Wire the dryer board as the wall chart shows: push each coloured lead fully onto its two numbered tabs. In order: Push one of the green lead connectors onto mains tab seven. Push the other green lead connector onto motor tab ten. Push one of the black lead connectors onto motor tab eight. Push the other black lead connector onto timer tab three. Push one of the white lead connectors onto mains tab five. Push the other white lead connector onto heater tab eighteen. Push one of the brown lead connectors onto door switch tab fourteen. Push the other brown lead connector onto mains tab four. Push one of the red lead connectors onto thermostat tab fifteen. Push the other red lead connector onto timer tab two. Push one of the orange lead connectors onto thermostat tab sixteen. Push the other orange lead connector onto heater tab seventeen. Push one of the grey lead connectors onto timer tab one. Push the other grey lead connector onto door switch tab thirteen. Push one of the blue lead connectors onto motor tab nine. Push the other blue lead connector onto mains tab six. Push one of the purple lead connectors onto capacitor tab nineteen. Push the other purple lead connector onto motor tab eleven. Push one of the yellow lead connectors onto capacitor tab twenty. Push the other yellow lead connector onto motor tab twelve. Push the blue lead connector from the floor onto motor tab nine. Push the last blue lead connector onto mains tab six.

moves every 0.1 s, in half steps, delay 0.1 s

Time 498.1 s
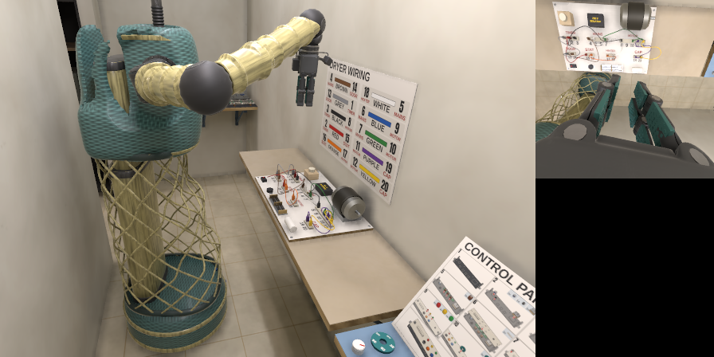C526 R538563538500600500507500400026e474538440

R465458541501470498500e511464515
R481478524500482500500e501466509
R493490512501492503500
hold
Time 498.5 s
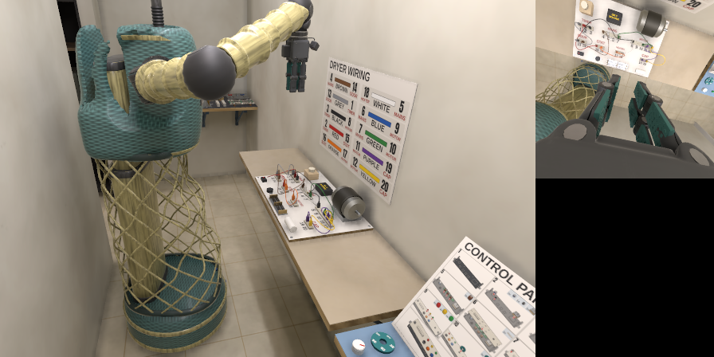C526 R532555545502600501526500403026e476531443

hold
hold
hold
R500500515
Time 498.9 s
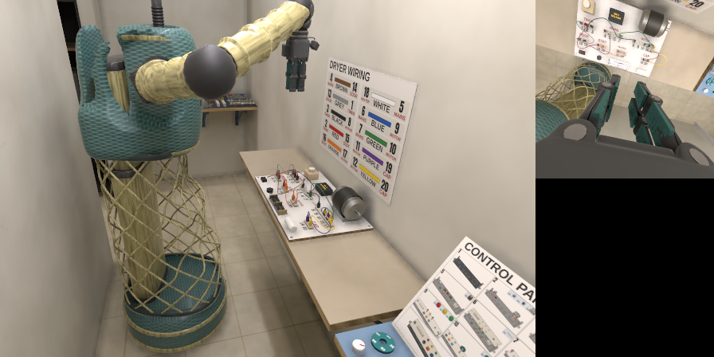C526 R532555545501600501526501403026e476530443

R504500532
R507500560
R509500586
R511498607e576472567
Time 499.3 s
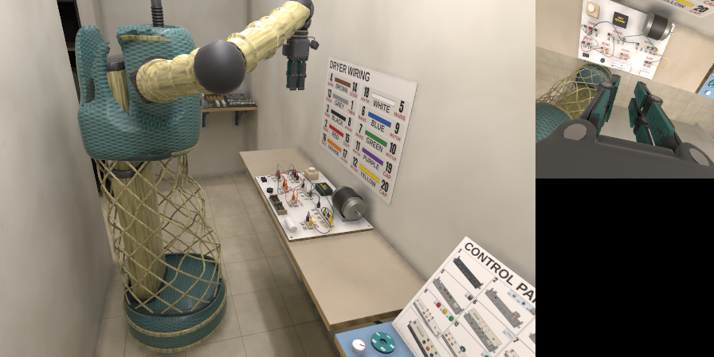C526 R533556554500600501526501403026e481528447

R512498620e585474582
R513500627e584470593
R514500626e576468596
R512500625e571472598
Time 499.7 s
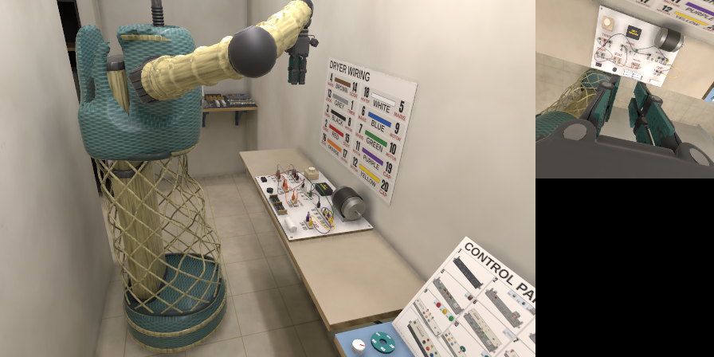C526 R536555580500600501526500403026e498521464

R511500622e566476600
R511500611e555478595
R511500596e543482582
R507500566501500498500e529490558
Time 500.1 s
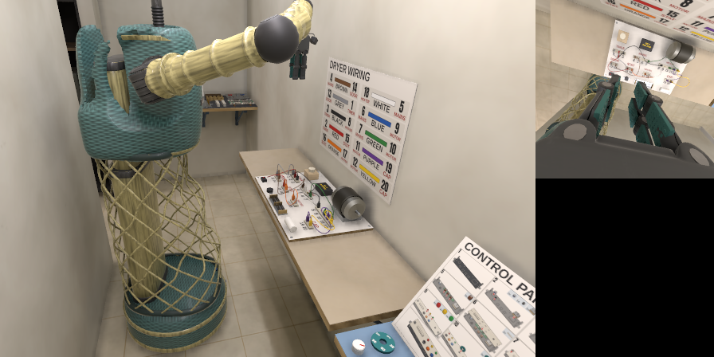C526 R539555605500600500526500403026e513515486

R503500538
R502500516
hold
hold
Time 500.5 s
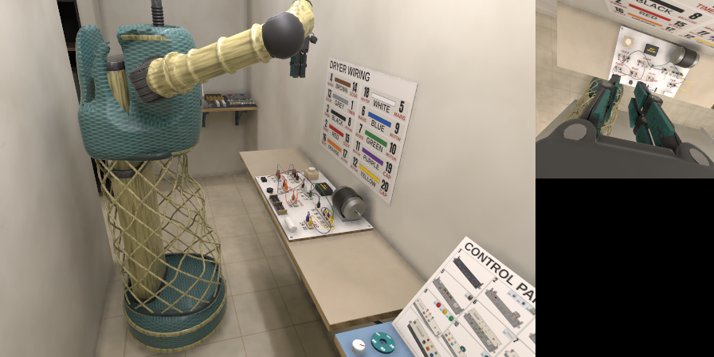C526 R539555613501600500526500403026e517514495

hold
hold
B500500503
B499500509
R499500502 B499500515
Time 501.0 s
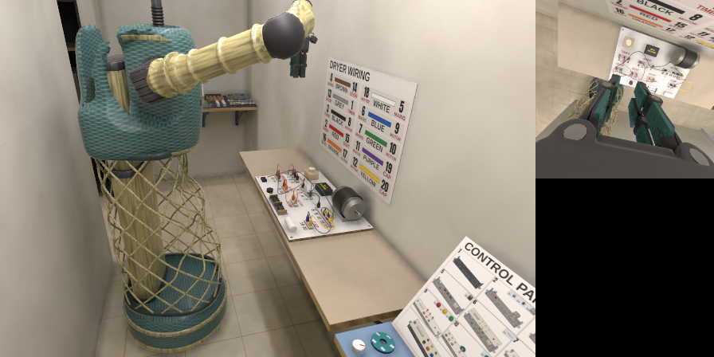C526 R539555613501600501527501404026e518514495

B498500522
R500500504 B498500528
R498500504 B497500534
B497500539
